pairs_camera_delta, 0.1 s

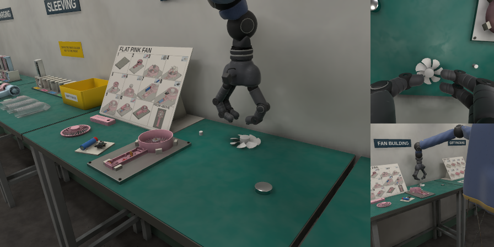R 161 -7 825, 6 93 36, -73 -21 65, 32, tips 0 -28 159, 15 26 160, -15 27 160. Base. Camera 376, -7 -93 -36

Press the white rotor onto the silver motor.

position x=+9 y=+4 z=+2 rotation rx=+0.0 ry=+0.1 rz=-0.2 thumb thumb_x=+0 thumb_y=+0 thumb_z=+0 index index_x=+0 index_y=+0 index_z=+0 middle middle_x=+0 middle_y=+0 middle_z=-1 | base forward=+0 left=+0 turn_left=+0.0
